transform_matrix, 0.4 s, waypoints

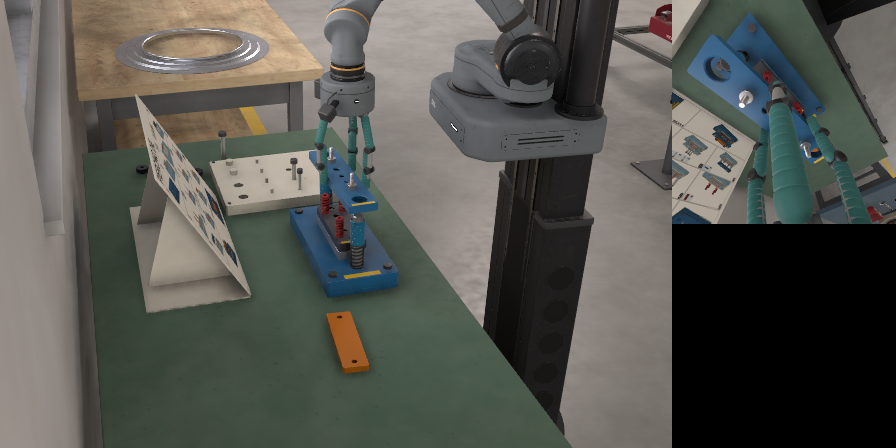R 363 85 175, -1 1 -100, -99 -10 1, 79. Base. Camera 685 1518 879, -18 -86 -48, -98 20 1
matrix: 0.103 -0.995 -0.007 0.363 -0.995 -0.103 0.007 0.085 -0.008 0.006 -1.000 0.175; gripper: 0.079
base: 0.000 0.000 0.000

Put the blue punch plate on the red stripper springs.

matrix: 0.083 -0.997 -0.004 0.363 -0.997 -0.083 0.007 0.085 -0.007 0.003 -1.000 0.173; gripper: 0.069
base: 0.000 0.000 -0.001
